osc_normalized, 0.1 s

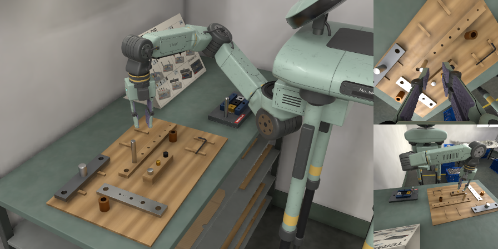R 597 223 1017, 0 -1 -100, -65 -76 1, 27. Base. Camera -77 1091 1707, 43 -72 -54, -86 -51 1

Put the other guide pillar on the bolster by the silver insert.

[0.019, 0.066, -0.054, 0.000, 0.000, 0.000, 0.54, 0.000, 0.000, 0.000]
